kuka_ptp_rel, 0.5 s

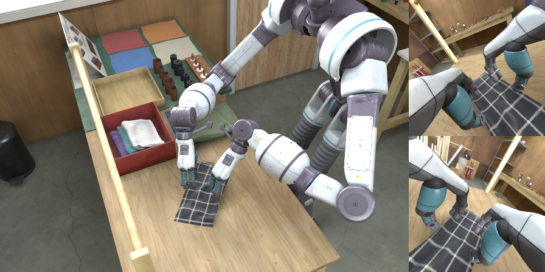R joints 55 19 -48 99 50 -69 -6, 637 112 71, -8 10 -99, 51 86 4, 46, tips 21 25 153, 30 91 155, 6 91 154. L joints 45 45 -56 129 5 -101 99, 551 181 70, 10 -7 -99, -78 -62 -4, 46, tips 21 -25 154, 30 -91 154, 6 -91 155. Torso joints 495. Base. Camera 868 1005 1221, -22 -67 -71, -94 35 -4

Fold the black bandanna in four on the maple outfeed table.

R: PTP_REL {A1 0.80, A2 -0.52, A3 -0.78, A4 -2.27, A5 2.11, A6 -0.10, A7 -3.50}
R: GRIP(46.3)
L: PTP_REL {A1 -0.09, A2 -1.36, A3 -0.58, A4 -1.43, A5 -0.51, A6 -1.12, A7 2.36}
